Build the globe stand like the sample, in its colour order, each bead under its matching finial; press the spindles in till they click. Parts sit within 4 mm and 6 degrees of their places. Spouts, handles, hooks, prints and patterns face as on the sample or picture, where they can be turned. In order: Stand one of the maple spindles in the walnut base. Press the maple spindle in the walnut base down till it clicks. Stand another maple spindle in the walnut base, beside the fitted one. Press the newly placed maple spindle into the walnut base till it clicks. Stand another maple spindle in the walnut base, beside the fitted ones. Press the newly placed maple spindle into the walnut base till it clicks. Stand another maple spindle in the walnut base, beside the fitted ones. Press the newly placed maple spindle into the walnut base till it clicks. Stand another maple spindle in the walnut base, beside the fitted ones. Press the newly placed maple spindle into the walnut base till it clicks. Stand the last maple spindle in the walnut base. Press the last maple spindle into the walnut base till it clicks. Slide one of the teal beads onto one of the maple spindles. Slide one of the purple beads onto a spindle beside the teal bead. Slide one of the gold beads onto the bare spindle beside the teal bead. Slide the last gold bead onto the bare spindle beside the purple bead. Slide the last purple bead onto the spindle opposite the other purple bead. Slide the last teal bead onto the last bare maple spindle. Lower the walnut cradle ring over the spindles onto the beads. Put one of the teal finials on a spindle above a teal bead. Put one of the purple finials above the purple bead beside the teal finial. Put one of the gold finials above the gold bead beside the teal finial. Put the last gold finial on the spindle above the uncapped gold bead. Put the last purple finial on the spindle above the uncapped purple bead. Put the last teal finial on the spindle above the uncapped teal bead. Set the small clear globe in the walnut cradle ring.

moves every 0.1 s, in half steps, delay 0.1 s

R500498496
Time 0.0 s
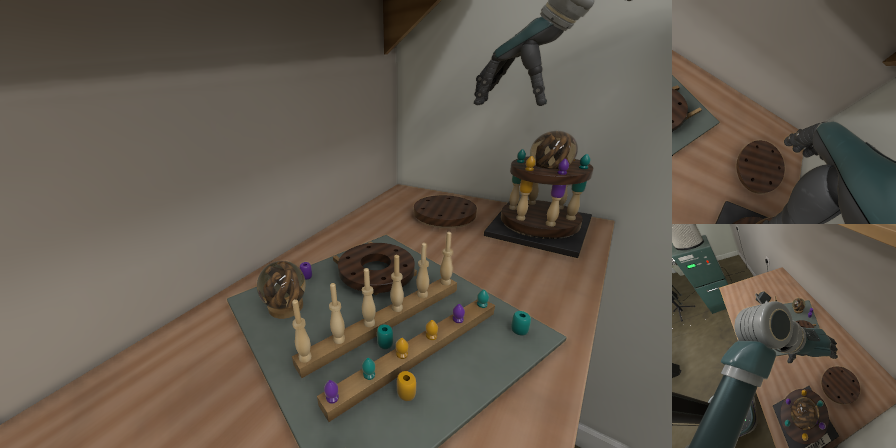C526 R585522423500600500432500573096t515488623i521606624m504606625r487607622l472604602e684488407

hold
Ri501500500r500489501l500498501
Ri502500500m501500500r500458494l502476507
Ri502500500m502500500r502437467l506446496
Rm502500500r503450448l507439468
Rl505462455
Rl501489465
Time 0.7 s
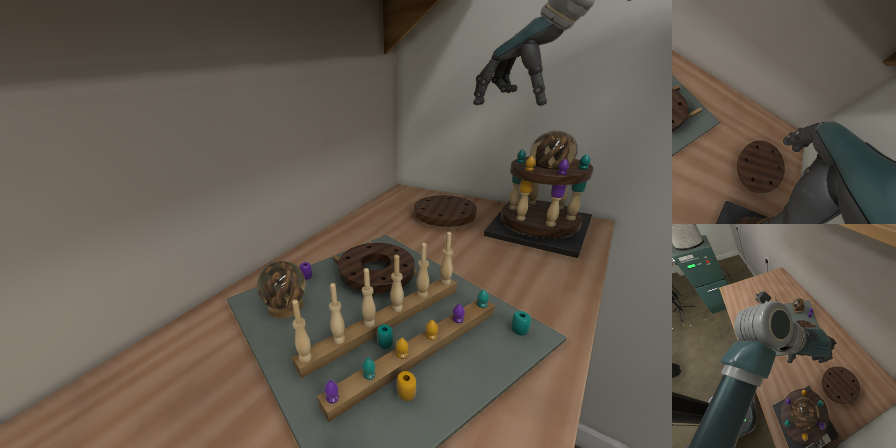C526 R585522423500600500432500573096t515488623i523605624m506606625r489543590l477549597e684488407

Rl500500486
Rr500500495l501500495
Rl501501496 B502503502
Rr500501497l500501497 B506512506
B513525512
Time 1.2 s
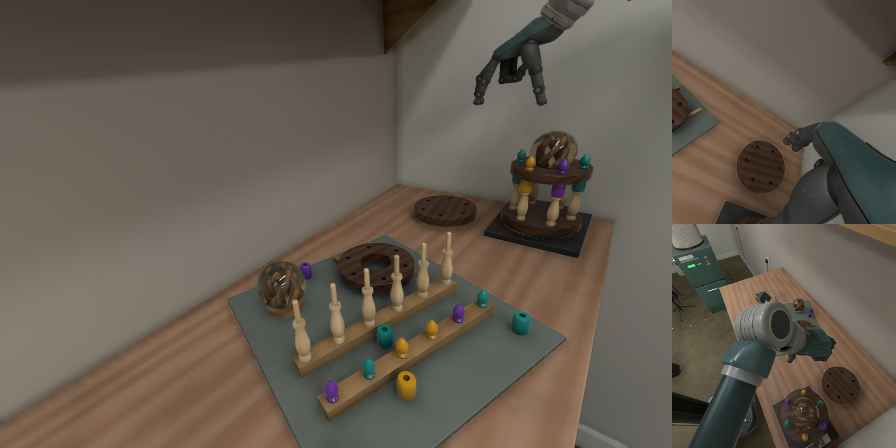C526 R584522423500600500432500573096t515488623i523606624m506606625r490540567l479538561e683488407

B520538518
B525549523
B528556527
B530560528
B530560529
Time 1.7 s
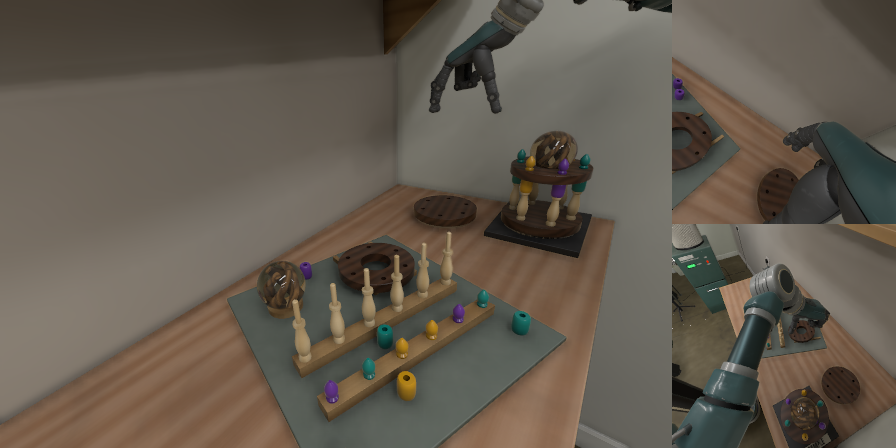C526 R555523411500600500427500569096t515488623i523606624m506606625r490540566l479539560e654487402

B529557527
B526552525
B522544521
B517533516
B511520510
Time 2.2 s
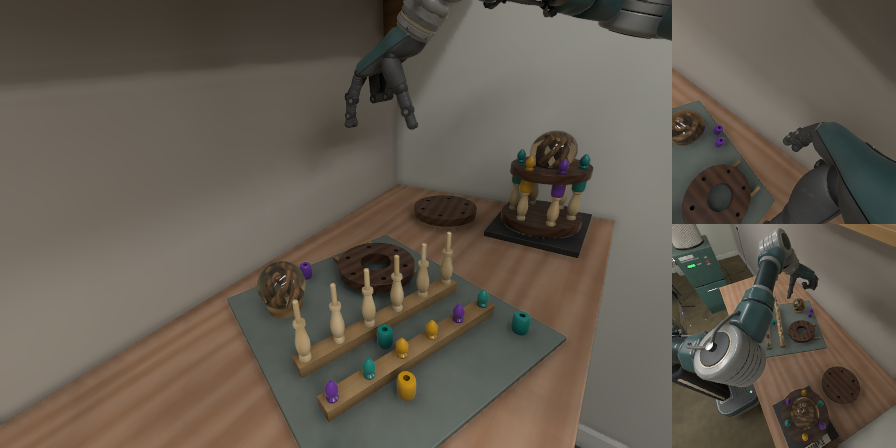C526 R514522392500600500421500562096t515488623i523606624m506606625r490540566l479539560e615488392

hold
R505500503
hold
R501500498
hold
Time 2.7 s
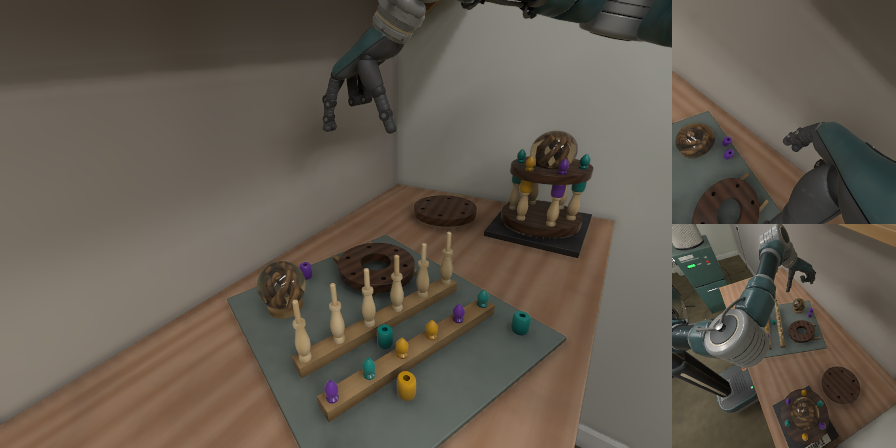C526 R508522389500600500420500560096t515488623i523606624m506606625r490540566l479539560e608488390

hold
hold
hold
hold
hold
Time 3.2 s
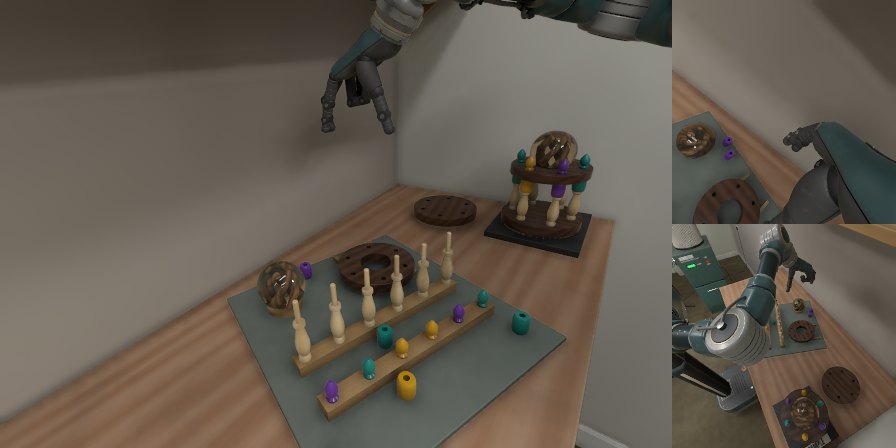C526 R507522388500600500420500560096t515488623i523606624m506606625r490540566l479539560e607488389

hold
R500494496
R500480496e500484500
R502462496e500466500
R502448496e500454500
